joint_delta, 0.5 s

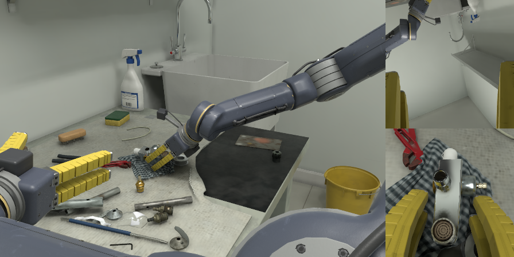R joints 48 17 -69 64 23 -69 -94, 800 -162 25, 73 -17 -67, -12 -98 12, 55. L joints 45 42 -43 57 -60 85 -128, 703 296 253, 25 -96 -7, 96 24 13, 110. Camera 311 674 493, 39 -85 -36, -91 -42 1

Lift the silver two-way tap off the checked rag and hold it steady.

R499499499498493502503460 L500500500500500500500501
